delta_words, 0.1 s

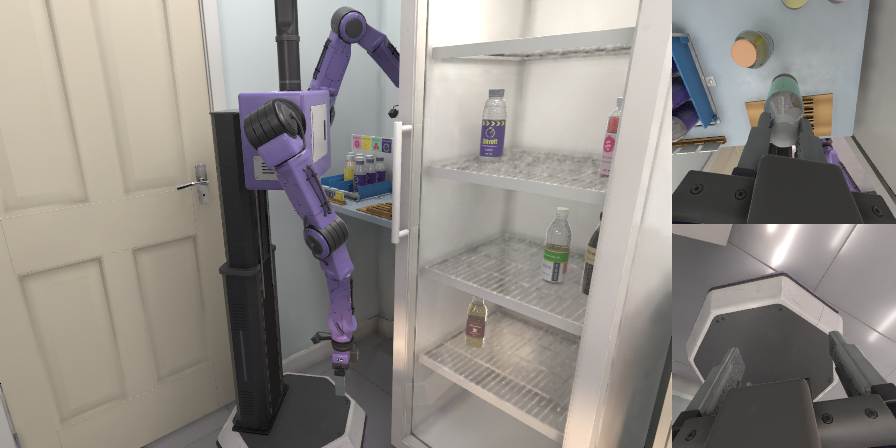R 4 872 1131, 0 100 0, -18 0 -98, 94. L 269 220 1585, 0 100 0, 39 0 -92, 29. Base. Camera 1341, -1 30 95, 100 2 0

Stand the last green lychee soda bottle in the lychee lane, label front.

R near 1 L left 45 up 37 away 54 ccw 4 close 29 B500500500
